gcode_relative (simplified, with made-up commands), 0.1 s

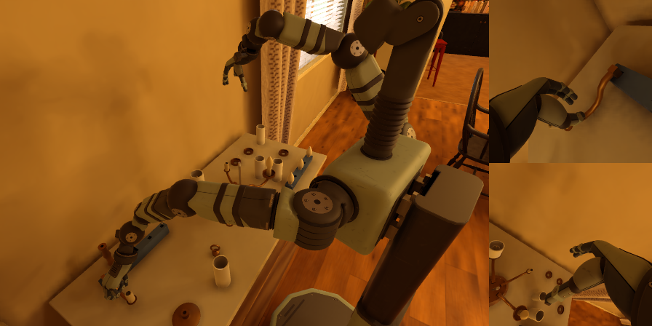R 554 -12 1332, 0 0 -100, 100 0 0, 81, tips 13 -11 103, 20 89 104, 5 90 105, -9 34 55. L 488 569 852, -1 1 -100, 25 -97 -1, 25, tips 13 -21 104, 20 -58 105, 6 -58 106, -8 -34 56. Base. Camera -89 561 1642, 58 -55 -60, -70 -72 -2

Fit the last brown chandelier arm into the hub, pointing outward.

T2 G91 G1 X0.2 Y0.0 Z-14.3 A0.0 B0.0 C0.0 S25.1
